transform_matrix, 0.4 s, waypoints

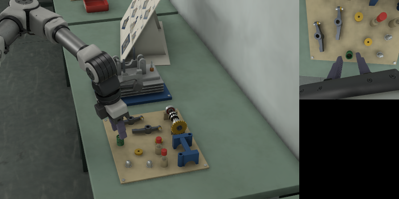R 588 -91 908, 18 -1 -98, -7 -100 0, 37. Base. Camera 82 -1001 1695, 47 69 -55, 83 -56 -1
matrix: 0.981 -0.072 0.183 0.588 -0.071 -0.997 -0.013 -0.091 0.183 0.000 -0.983 0.908; gripper: 0.037
base: 0.000 0.000 0.000

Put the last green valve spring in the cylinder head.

matrix: 0.982 -0.081 0.170 0.591 -0.079 -0.997 -0.015 -0.090 0.171 0.001 -0.985 0.885
